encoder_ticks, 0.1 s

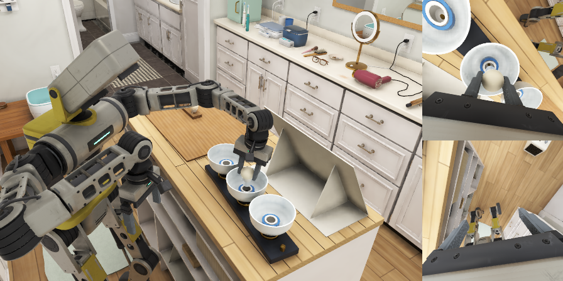R joints 110 46 -86 116 -69 100 -108, 360 -161 211, 0 0 -100, 0 -100 0, 110. L joints 98 27 -89 66 -82 104 124, 528 180 149, -13 3 -99, -99 10 14, 42. Torso joints 430. Base. Camera 789 -708 881, -34 76 -55, 92 40 0
3302,2575,1071,3369,1263,3189,822,110,3161,2354,1031,2798,1119,3228,3459,42,430,0,0,2048

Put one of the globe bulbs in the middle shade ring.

3302,2575,1071,3369,1263,3189,821,110,3156,2356,1031,2800,1117,3224,3460,32,430,0,0,2048
